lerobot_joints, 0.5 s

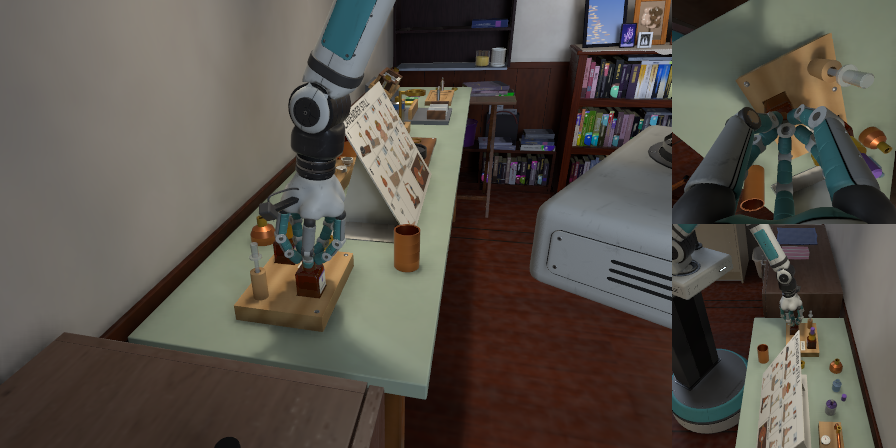R joints -17 37 114 -1 20 66, 550 152 863, 15 4 -99, 66 -75 7, 22, tips 0 -16 147, 19 -6 148, 13 16 148, -10 16 148, -16 -4 146. Torso joints 722. Base. Camera 12 602 1258, 65 -62 -44, -71 -70 -5
{"j1.pos": -17.2, "j2.pos": 37.1, "j3.pos": 114.2, "j4.pos": -0.5, "j5.pos": 19.7, "j6.pos": 66.1, "grip.pos": 14, "thumb_x.pos": 0.0, "thumb_y.pos": -16.4, "thumb_z.pos": 147.2, "index_x.pos": 18.9, "index_y.pos": -5.6, "index_z.pos": 147.6, "middle_x.pos": 13.0, "middle_y.pos": 16.5, "middle_z.pos": 148.0, "ring_x.pos": -10.0, "ring_y.pos": 16.0, "ring_z.pos": 148.0, "little_x.pos": -15.6, "little_y.pos": -4.1, "little_z.pos": 146.1, "t1.pos": 722.4, "forward.pos": 0.0, "left.pos": 0.0, "turn_left.pos": 0.0}

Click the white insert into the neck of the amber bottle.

{"j1.pos": -17.2, "j2.pos": 39.3, "j3.pos": 106.2, "j4.pos": -0.4, "j5.pos": 34.7, "j6.pos": 65.4, "grip.pos": 19, "thumb_x.pos": 0.0, "thumb_y.pos": -22.8, "thumb_z.pos": 146.5, "index_x.pos": 21.1, "index_y.pos": -7.1, "index_z.pos": 146.5, "middle_x.pos": 13.1, "middle_y.pos": 18.3, "middle_z.pos": 147.0, "ring_x.pos": -12.9, "ring_y.pos": 18.8, "ring_z.pos": 147.1, "little_x.pos": -20.9, "little_y.pos": -6.3, "little_z.pos": 146.4, "t1.pos": 722.4, "forward.pos": 0.0, "left.pos": 0.1, "turn_left.pos": 0.0}
